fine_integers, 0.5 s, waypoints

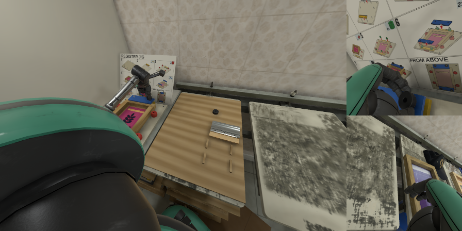R 435 -340 952, 4 -2 -100, 100 -2 4, 96, tips 15 -12 123, 21 106 124, 4 106 125, -13 107 122, -28 104 102. L 404 642 879, 0 0 -100, -43 -90 0, 22, tips 14 -28 124, 23 -66 125, 5 -66 125, -10 -43 56, -22 -41 51. Base. Head 45 38. Camera 106 90 1287, 47 54 -69, 70 -71 -8
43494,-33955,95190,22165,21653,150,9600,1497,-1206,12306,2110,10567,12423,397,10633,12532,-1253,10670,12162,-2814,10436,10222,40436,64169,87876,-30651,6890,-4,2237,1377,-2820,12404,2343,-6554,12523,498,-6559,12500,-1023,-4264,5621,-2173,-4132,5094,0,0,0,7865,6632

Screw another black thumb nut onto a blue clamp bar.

43511,-34036,95274,22169,21671,146,9600,1492,-1200,12307,2112,10562,12425,393,10631,12533,-1256,10666,12164,-2816,10434,10224,40400,64150,87856,-29378,11289,28,730,1852,-6423,10894,2073,-4591,11823,513,-4745,11685,-1061,-4215,5598,-2128,-4132,5083,2,4,8,7852,6632
